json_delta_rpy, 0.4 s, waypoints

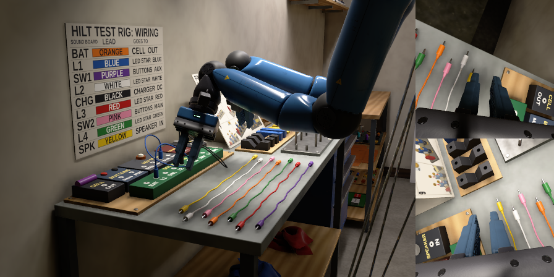R 518 -237 979, 7 -52 -85, -96 18 -19, 20. L 503 226 964, 11 54 -84, 96 17 24, 20. Base. Camera 43 1092 1236, 41 -89 -22, -91 -42 -1

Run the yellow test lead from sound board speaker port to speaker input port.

{"right": {"position": {"x": -21.7, "y": -23.2, "z": -76.2}, "rotation": {"roll": -14.2, "pitch": 11.6, "yaw": 6.0}}, "left": {"position": {"x": -6.8, "y": 3.1, "z": -64.9}, "rotation": {"roll": 13.2, "pitch": 13.6, "yaw": -4.9}}, "base": {"forward": 0.1, "left": 0.0, "turn_left": 0.0}}
